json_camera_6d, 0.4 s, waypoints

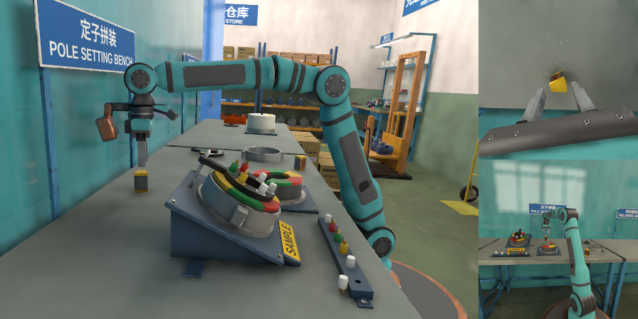R -275 1 906, -5 97 23, 21 24 -95, 51. Base. Camera 321, 6 -97 -23
{"arm": {"position": [-0.275, 0.001, 0.906], "rotation": [0.977, 0.000, 0.214, 0.208, 0.236, -0.949], "gripper": 0.051}, "base": [0.000, 0.000, 0.000]}

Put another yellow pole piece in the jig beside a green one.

{"arm": {"position": [-0.283, 0.039, 0.915], "rotation": [0.981, 0.014, 0.193, 0.184, 0.237, -0.954], "gripper": 0.051}, "base": [0.000, 0.000, 0.000]}
